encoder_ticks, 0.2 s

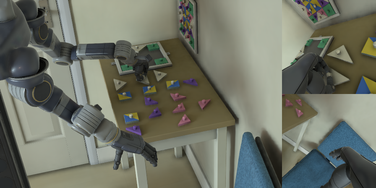R joints -36 36 91 133 -4 -112 -64, 342 -319 92, 0 0 -100, 100 0 0, 96, tips 15 -12 123, 21 106 124, 4 106 125, -13 107 122, -28 104 102. L joints 59 45 -86 96 6 -92 81, 504 321 6, 3 4 -100, -61 -79 -5, 3, tips 18 -33 105, 18 -57 107, 6 -43 71, -10 -40 63, -21 -39 57. Torso joints 528. Base. Camera 226 -1346 1001, 13 83 -54, 97 -21 -9
1635,2457,3085,3557,2000,779,1320,96,15,-12,123,21,106,124,4,106,125,-13,107,122,-28,104,102,2718,2566,1074,3139,2120,1001,2969,3,18,-33,105,18,-57,107,6,-43,71,-10,-40,63,-21,-39,57,528,0,0,2048

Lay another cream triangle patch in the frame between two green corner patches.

1635,2457,3085,3557,2000,779,1321,96,15,-12,123,21,106,124,4,106,125,-13,107,122,-28,104,102,2718,2566,1074,3140,2120,1001,2968,0,18,-35,105,19,-56,107,6,-43,68,-10,-41,61,-21,-40,56,528,0,0,2048
